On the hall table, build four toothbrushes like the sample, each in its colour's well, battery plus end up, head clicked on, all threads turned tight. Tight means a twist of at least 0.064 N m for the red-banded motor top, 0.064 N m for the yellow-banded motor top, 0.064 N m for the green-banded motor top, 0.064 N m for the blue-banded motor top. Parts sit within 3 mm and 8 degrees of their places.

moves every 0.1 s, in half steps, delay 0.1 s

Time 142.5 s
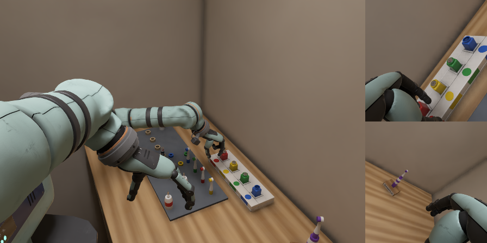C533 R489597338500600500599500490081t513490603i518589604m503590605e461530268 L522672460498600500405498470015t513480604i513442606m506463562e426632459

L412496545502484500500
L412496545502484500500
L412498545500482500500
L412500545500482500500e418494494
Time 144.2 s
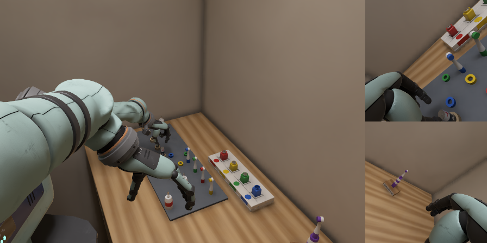C533 R489597338500600500599500490081t513490603i518589604m503590605e461530268 L477678484499600500418500443015t513480604i513442606m506463562e386629455

L498524498t500497500i500504499
L498518498t500495500i500507500
L498508498t500495500i500506500
L498502498t500496500i500505500
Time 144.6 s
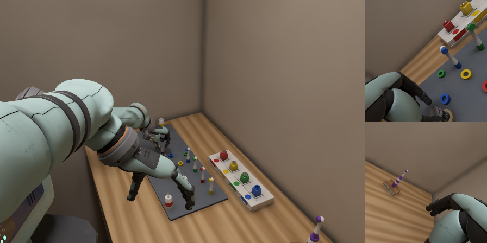C533 R489597338500600500599500490081t513490603i518589604m503590605e461530268 L477683484500600500418500443009t513477604i513446606m506463562e386631454

Lt500496500i501506500
Lt500496500i501506500
Lt500499499i500502499
Lt500495498i500505497
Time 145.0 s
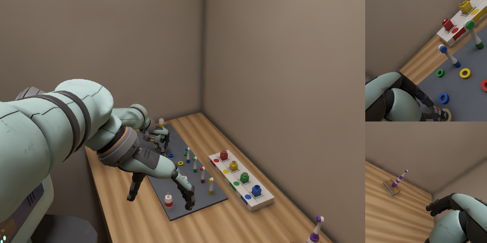C533 R489597337500600500599500490081t513490603i518589604m503590605e461530268 L477683484500600500418500443005t513474605i513450606m506463562e386631454

Lt501491497i501509496m500500497
L498492498t501489497i502510497
L498476498
L500458496500502500500m500500497
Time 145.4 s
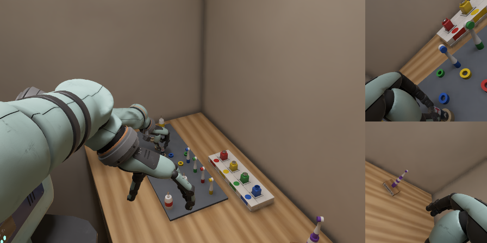C533 R489597338500600500599500490081t513490603i518589604m503590605e461530268 L477682484500600500418500443003t513473604i514451605m506463560e386630455

L511438489500508500500i501510496
L527424479500514500500m500500497
L547430466500516500500
L564446454498518500500m500500498
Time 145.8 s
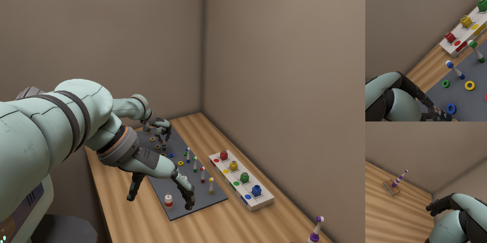C533 R489597338500600500599500490081t513490603i518589604m503590605e461530268 L482669481499600500414500449003t513473604i513452605m506463557e390623461

L575460447498518500500
L578470443500518498500m500500498e570498519
L580478443500518498500e575506511
L580482443500518500500
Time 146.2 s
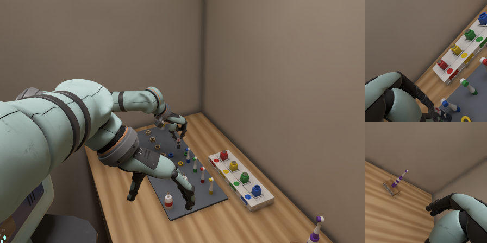C533 R489597338500600500599500490081t513490603i518589604m503590605e461530268 L499662469500600500408500461003t513473604i513452605m506463555e405622465

L578488441498518500500m500499498
L578492441498518498500
L580494442500520498500
L580494442500520498500
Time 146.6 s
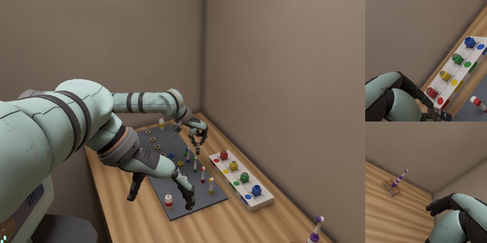C533 R489597338500600500599500490081t513490603i518589604m503590605e461530268 L517660457499600500403499474004t513473604i513452605m506462553e424622465

L580496442498518500500e584522474
L580498442498518500500
L580500442500518498500
L580502442500518498500
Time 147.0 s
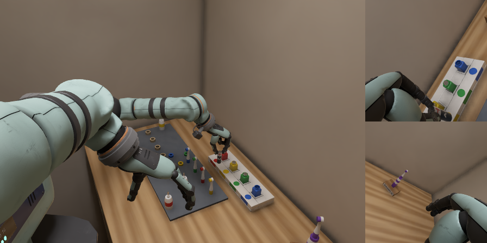C533 R489597338500600500599500490081t513490603i518589604m503590605e461530268 L535660444499600500401499488004t513473604i513452605m506462552e443626459

L578504441498518498500
L578508441498518498500
L571512446500516498500
L558516453500514498500
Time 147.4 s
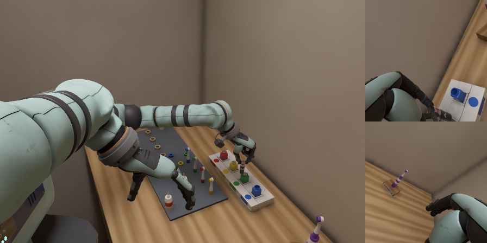C533 R489597338500600500599500490081t513490603i518589604m503590605e461530268 L553662432499600500400499502004t513473604i513452605m506462552e460628448

L538522467500512498500
L518524482500508498500
L505514493
hold
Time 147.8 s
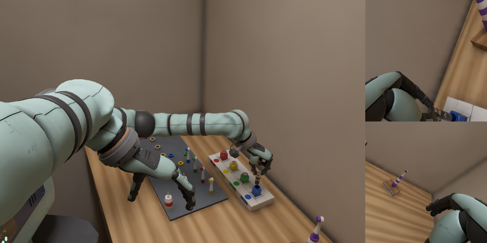C533 R489597337500600500599500490081t513490603i518589604m503590605e461530268 L560667427500600500400500509004t513473604i513452605m506462552e465629442

hold
hold
L498502498
L500508498502500498500
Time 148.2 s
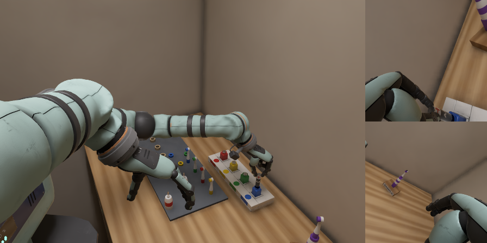C533 R489597338500600500599500490081t513490603i518589604m503590605e461530268 L560668426500600500400500509004t513473604i513452605m506462552e465629442

L498510498
L496508498
L496504498
hold
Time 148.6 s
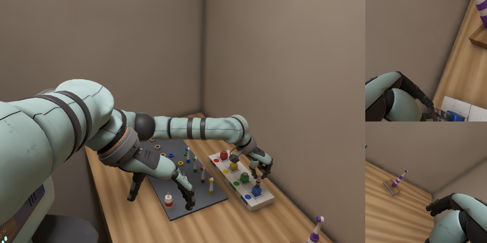C533 R489597338500600500599500490081t513490603i518589604m503590605e461530268 L561671426501600501400500509004t513473604i513452605m506462552e465630441

hold
hold
L498510500
L498524500
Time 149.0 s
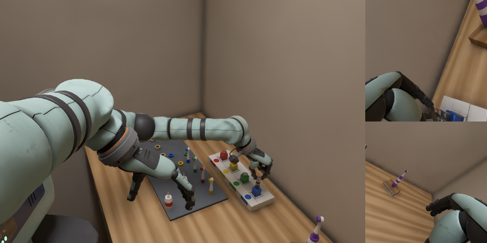C533 R489597337500600500599500490081t513490603i518589604m503590605e461530268 L561672427501600501400501509004t513473604i513452605m506462552e465630441

L498528498
L498526498
L498522500
L496514498
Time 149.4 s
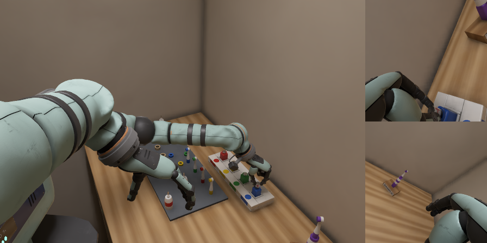C533 R489597338500600500599500490081t513490603i518589604m503590605e461530268 L561679427500600501400500509004t513473604i513452605m506462552e464632439

L496506498
hold
hold
L498494498t501492498i501507498
Lt500497499i500502499
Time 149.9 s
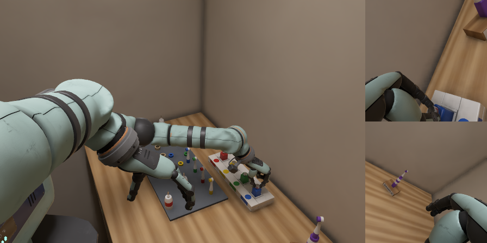C533 R489597338500600500599500490081t513490603i518589604m503590605e461530268 L561680426501600501400501509004t513473604i513451605m506462552e464633439

L498494500t500501500i500499500
Lt500502500i500499500
Lt500502500i500499500
Lt500502500i500498500
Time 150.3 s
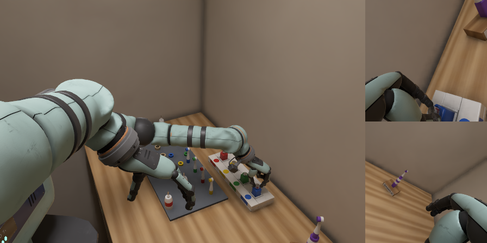C533 R489597338500600500599500490081t513490603i518589604m503590605e461530268 L561680427501600501400501509007t513475604i513449605m506462552e464633439

Lt500504500i500495500m500500501
Lt500503500i499494500m500503503
Lm500503505
Li500498500m499501507
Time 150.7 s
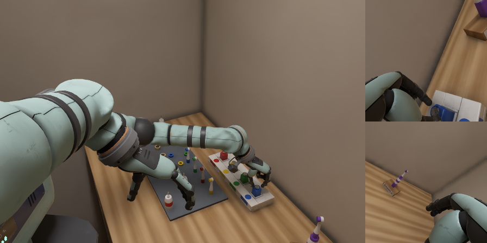C533 R489597338500600500599500490081t513490603i518589604m503590605e461530268 L561680427501600501400501509012t512478604i513444605m506464555e464633439

L496488498t500504500i500496500m499498505
L490474497500502500500t500508500i500492500m500498504
L470468494500508500500t500507500m500500502
L441474491500518500500m500500502
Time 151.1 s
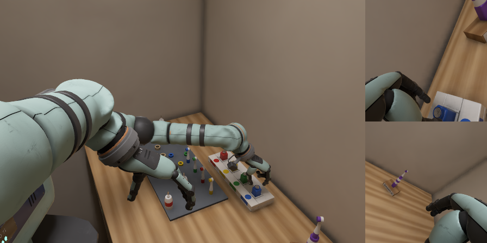C533 R489597337500600500599500490081t513490603i518589604m503590605e461530268 L558676426501600501401500512022t512484604i513437605m505463561e462632442

L419482490500526500500
L407488488500528502500m500500501
L403490488500528502500
L401492486498530502500e427496539
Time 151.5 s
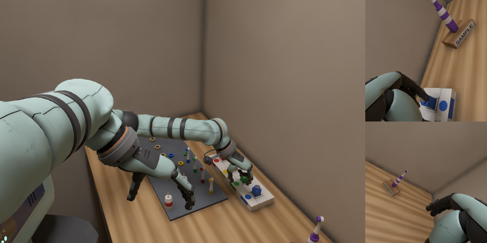C533 R489597338500600500599500490081t513490603i518589604m503590605e461530268 L539673424501600502405500531024t512486604i513435605m505463562e447632453

L401494486498530502500
L403496488500530502500
L403496488500530502500
L401496488498528502500
